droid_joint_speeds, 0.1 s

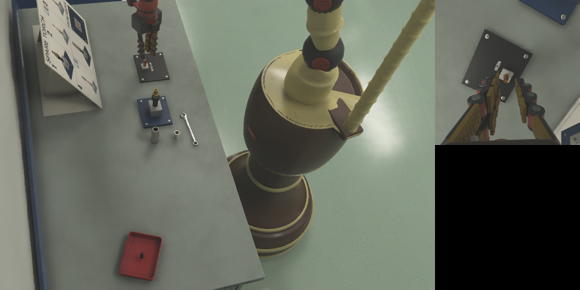R joints 39 17 32 89 1 43 -149, 476 -357 103, -1 1 -100, 94 34 0, 23. Torso joints 251. Base. Camera 933 759 1432, -33 -43 -84, -90 42 14

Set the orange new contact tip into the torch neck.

[0.01, 0.02, 0.00, -0.01, 0.00, -0.01, -0.01, 0.82, 0.000, 0.000, 0.000, 0.00]
